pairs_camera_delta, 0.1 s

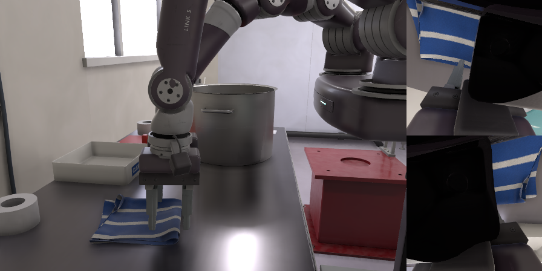R -60 118 672, -1 97 24, -100 1 -7, 46. L -57 144 563, -3 97 25, 100 2 8, 46. Base. Camera 315, -1 -97 -25

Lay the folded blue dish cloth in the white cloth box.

R: position x=+0 y=+15 z=+4 rotation rx=+0.0 ry=-0.3 rz=+0.1 | L: position x=+0 y=+15 z=+5 rotation rx=+0.0 ry=-0.2 rz=+0.0 | base forward=+0 left=+0 turn_left=+0.0
